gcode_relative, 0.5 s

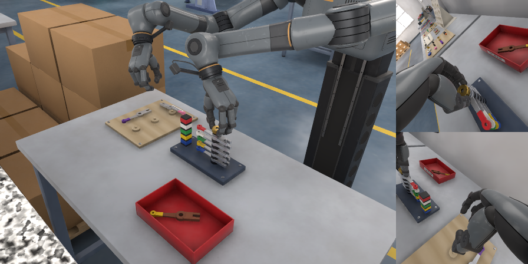R 637 -275 160, -22 24 -94, 86 50 -7, 22, tips 17 20 107, 26 73 109, 6 44 75, -13 40 67. L 604 -7 132, 1 0 -100, -4 -100 0, 21, tips 17 -29 123, 25 -67 125, 6 -66 125, -13 -41 64. Base. Camera 1130 561 619, -53 -65 -55, -78 62 2

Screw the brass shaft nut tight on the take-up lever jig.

T1 G91 G1 X0.0 Y0.0 Z0.0 A0.0 B0.0 C0.0 S22.0
T2 G91 G1 X-1.3 Y1.6 Z-0.5 A0.7 B-0.1 C-60.7 S6.6
T2 M100 (thumb) -0.4 -2.8 -1.3
T2 M100 (middle) 0.0 1.0 -1.0
T2 M100 (ring) -0.1 -0.1 -4.5
